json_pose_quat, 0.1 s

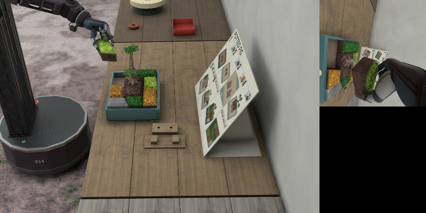R 453 -565 226, 22 -79 -57, 96 28 -1, 29, tips 12 10 104, 13 65 105, 5 38 53, -8 36 47, -19 35 42. Base. Camera 560 -1961 957, 5 80 -59, 100 -8 -2
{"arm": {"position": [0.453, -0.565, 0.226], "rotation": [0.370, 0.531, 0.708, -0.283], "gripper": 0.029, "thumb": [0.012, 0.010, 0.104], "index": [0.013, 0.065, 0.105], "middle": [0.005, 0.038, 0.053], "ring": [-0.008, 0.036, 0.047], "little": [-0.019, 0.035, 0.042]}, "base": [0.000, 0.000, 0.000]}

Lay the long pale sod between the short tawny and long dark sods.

{"arm": {"position": [0.470, -0.553, 0.174], "rotation": [0.350, 0.587, 0.659, -0.314], "gripper": 0.014, "thumb": [0.012, 0.026, 0.102], "index": [0.015, 0.050, 0.103], "ring": [-0.008, 0.037, 0.046], "little": [-0.018, 0.034, 0.043]}}
